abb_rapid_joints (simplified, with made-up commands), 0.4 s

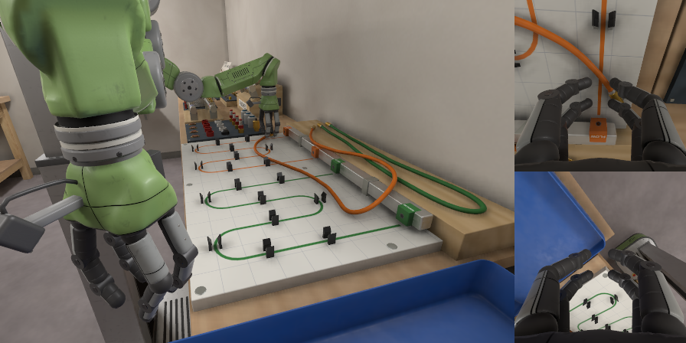R joints 89 -30 88 53 125 142 -106, 87 -574 77, 0 0 -100, -78 62 0, 24, tips 18 -20 147, 18 19 147, -18 20 147, -18 -20 147. L joints 5 -12 53 65 130 135 36, 486 231 -7, 0 0 -100, -1 100 0, 25, tips 18 21 146, 18 -20 146, -18 -20 146, -18 20 146. Torso joints 787. Base. Camera 150 -815 299, 24 89 -40, 96 -27 -3
T_ROB_R: MoveAbsJ [89.2,-30.2,87.7,52.7,124.5,142.2,-106.2], v10, fine, tool0;
T_ROB_R: g_MoveTo 23.7;
T_ROB_R: Set_thumb [18.4,-20.3,147.0];
T_ROB_R: Set_index [18.4,19.5,146.6];
T_ROB_R: Set_middle [-18.4,19.5,146.6];
T_ROB_R: Set_ring [-18.4,-19.5,146.6];
T_ROB_L: MoveAbsJ [4.8,-11.6,52.6,64.9,129.9,134.5,35.7], v10, fine, tool0;
T_ROB_L: g_MoveTo 24.7;
T_ROB_L: Set_thumb [18.5,20.6,146.4];
T_ROB_L: Set_index [18.4,-20.1,146.2];
T_ROB_L: Set_middle [-18.4,-19.7,146.4];
T_ROB_L: Set_ring [-18.4,20.3,146.3];
Set_torso [787.0];
Set_base [0.0,0.0,0.0];

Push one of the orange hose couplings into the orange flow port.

T_ROB_R: g_MoveTo 24.5;
T_ROB_R: Set_thumb [18.4,-20.2,147.0];
T_ROB_R: Set_index [18.4,19.8,146.7];
T_ROB_R: Set_middle [-18.4,19.8,146.7];
T_ROB_R: Set_ring [-18.4,-19.9,146.7];
T_ROB_L: MoveAbsJ [5.4,-11.7,53.1,66.5,127.7,137.7,43.3], v40, fine, tool0;
T_ROB_L: g_MoveTo 25.0;
T_ROB_L: Set_thumb [18.5,20.7,146.3];
T_ROB_L: Set_index [18.4,-21.1,146.1];
T_ROB_L: Set_middle [-18.4,-19.6,146.4];
T_ROB_L: Set_ring [-18.4,20.4,146.6];
Set_base [0.1,0.0,0.0];
